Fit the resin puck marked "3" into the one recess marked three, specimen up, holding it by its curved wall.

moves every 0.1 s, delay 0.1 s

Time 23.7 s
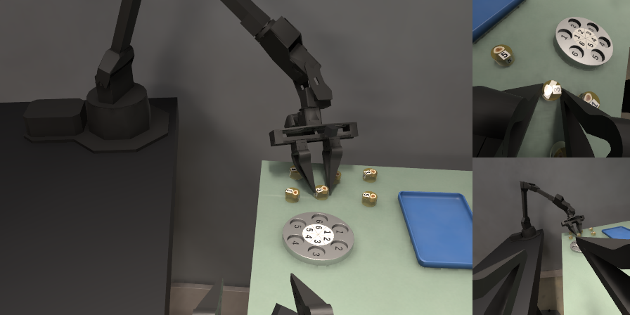C533 R502594343494509599600497506066 L535636432511579440401500483024

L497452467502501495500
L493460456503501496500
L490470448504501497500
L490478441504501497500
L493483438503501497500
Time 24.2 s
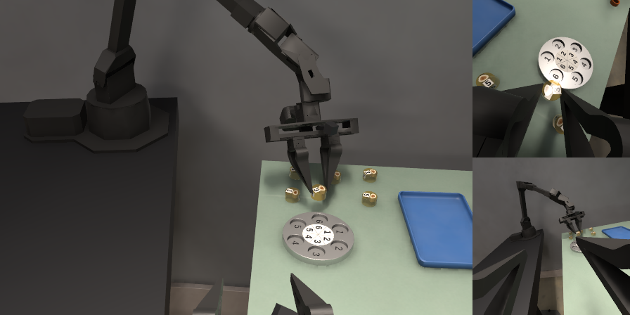C533 R502594343494509599600497506066 L531627418511583445402501482024

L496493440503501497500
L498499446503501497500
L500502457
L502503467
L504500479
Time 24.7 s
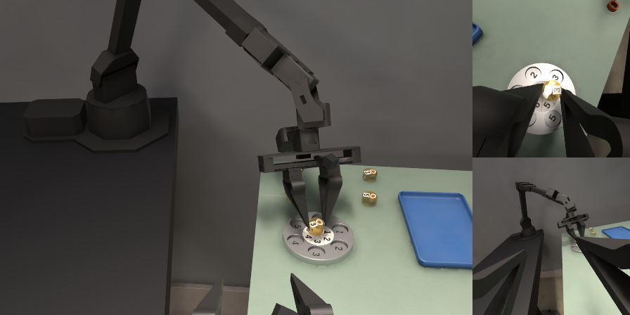C533 R502594343494509599600497506066 L528629399511586449401502483024

hold
hold
hold
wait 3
L502491489497500498500
L501493485496500498500
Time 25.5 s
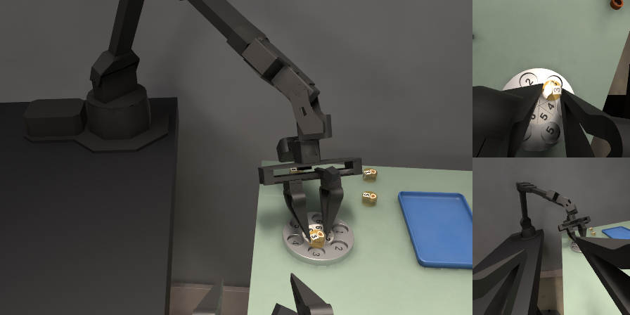C533 R502594343494509599600497506066 L528631398511586450401503483024

L501494484
L502494485
L503493487
L504493488498500498500
L503497492498500499500
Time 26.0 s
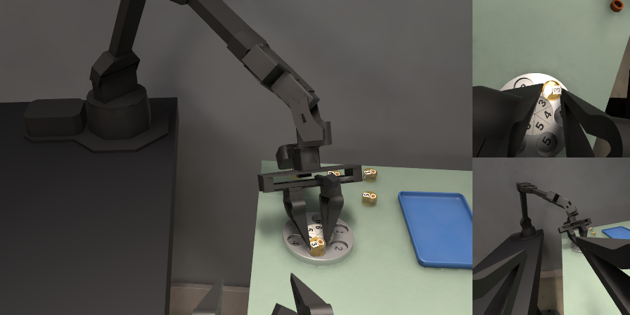C533 R502594343494509599600497506066 L528632394511585448402502483024

L503501496497500499500
L503496498494500498500
L503491500491500497500
L503489501491499497500
L503487500492499497500
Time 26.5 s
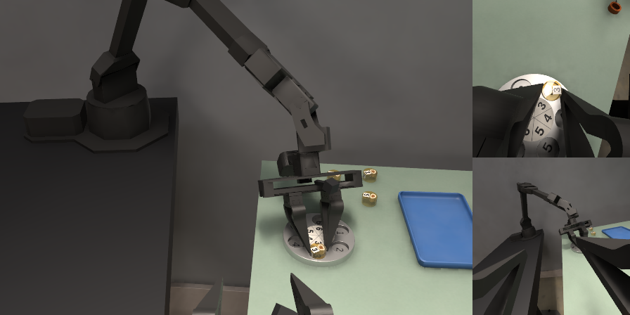C533 R502594343494509599600497506066 L528634394511581443401502484024

L503487500494499498500
hold
hold
L503487500498499498517
hold
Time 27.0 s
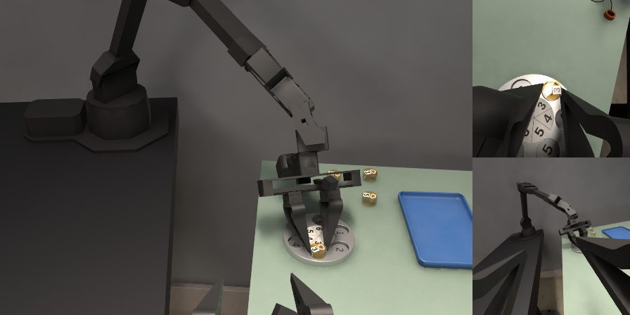C533 R502594343494509599600497506066 L528634394511579440401501483035

hold
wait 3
L502476504497500498500
L501465508496500498500
L501452515494499497500
L501443521492499496500
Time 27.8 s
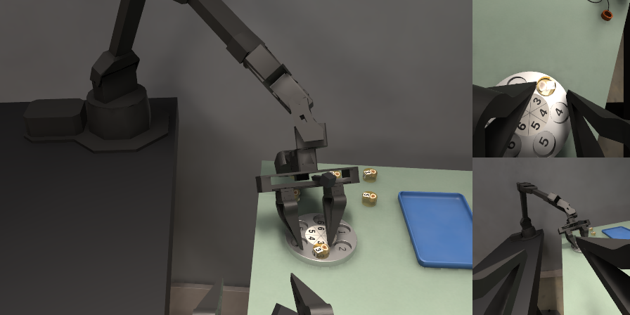C533 R502594343494509599600497506066 L527630396511579440401501484041

L500441527492499496500
L498443530492499496500
L497450528492499496500
L497458524493499496500
L498468516
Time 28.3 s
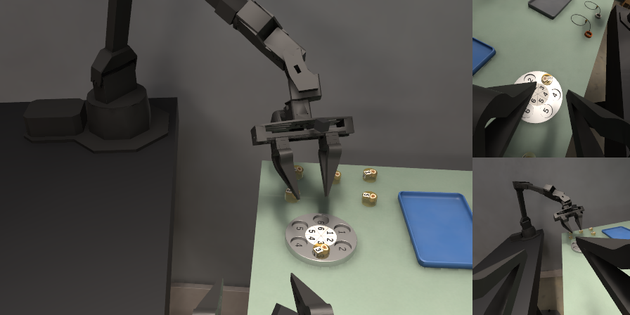C533 R502594343494509599600497506066 L526615406513574434401502483041

hold
L500482504
hold
hold
hold
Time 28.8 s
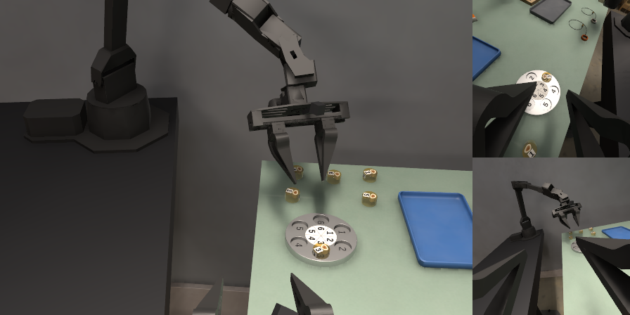C533 R502594343494509599600497506066 L525613408513573433402502483041

hold
hold
hold
hold
hold
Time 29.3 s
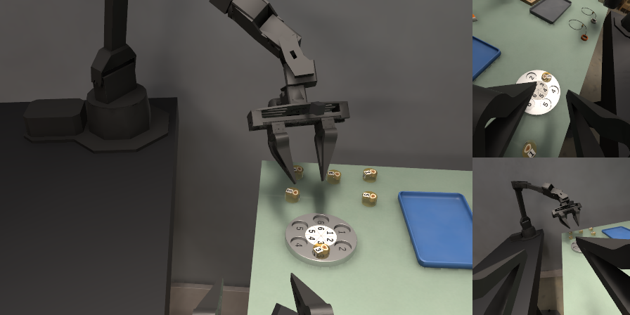C533 R502594343494509599600497506066 L525613408513573433402502483041

hold
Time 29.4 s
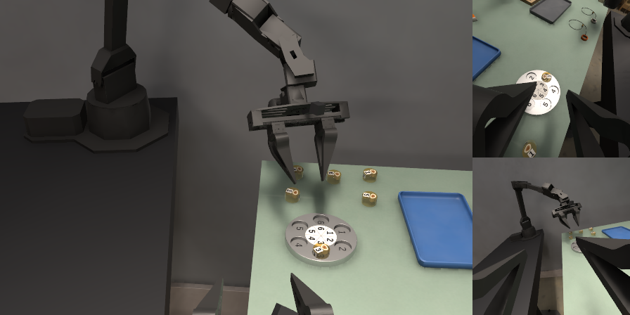C533 R502594343494509599600497506066 L525613408513573433402502483041

hold
hold
hold
hold
hold
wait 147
done
